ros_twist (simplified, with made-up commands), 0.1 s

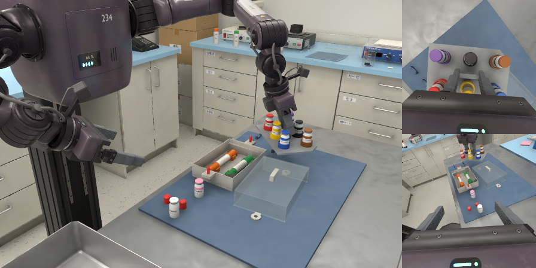R 351 -142 1073, 19 84 -51, 95 -28 -11, 110. L 523 344 983, 24 24 -94, 71 -70 0, 39. Base. Camera 868 -600 1420, -52 74 -43, 82 57 0

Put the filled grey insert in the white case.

right_twist: {linear: {x: 0.000, y: 0.000, z: 0.000}, angular: {x: 0.00, y: 0.00, z: 0.00}}
right_gripper: {position: 0.110}
left_twist: {linear: {x: -0.117, y: -0.106, z: 0.007}, angular: {x: 0.05, y: 0.04, z: -0.67}}
left_gripper: {position: 0.033}
cmd_vel: {linear: {x: 0.000, y: 0.000}, angular: {z: 0.00}}
